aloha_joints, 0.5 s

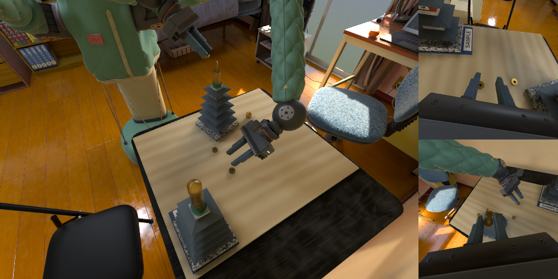R joints 123 1 -99 108 -107 46 70, 576 395 1056, 42 61 -67, 82 -57 0, 21. L joints -50 133 15 89 4 55 -111, 810 431 816, 6 -74 -67, -100 -9 1, 34. Torso joints 486. Camera 1132 310 1319, -63 9 -77, 19 98 -4
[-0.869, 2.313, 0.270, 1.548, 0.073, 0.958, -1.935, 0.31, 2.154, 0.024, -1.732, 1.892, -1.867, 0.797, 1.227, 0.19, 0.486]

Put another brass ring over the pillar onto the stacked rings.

[-0.917, 2.320, 0.296, 1.514, 0.081, 0.952, -1.950, 0.31, 2.155, 0.025, -1.732, 1.893, -1.867, 0.797, 1.227, 0.14, 0.486]
